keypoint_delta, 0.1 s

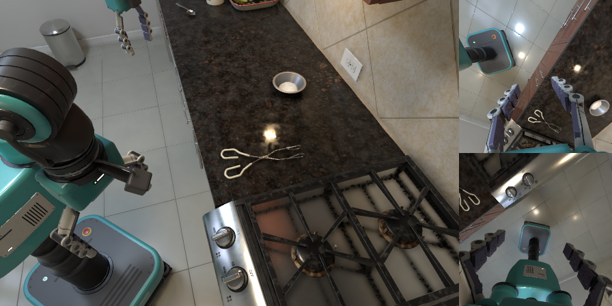R -188 429 199, 0 100 0, -49 0 -87, 116. L -280 473 773, 3 100 2, 52 -3 85, 69. Camera 753, -2 80 60, 100 2 0

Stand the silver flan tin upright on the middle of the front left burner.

R501501500 L548515506504494477539501551
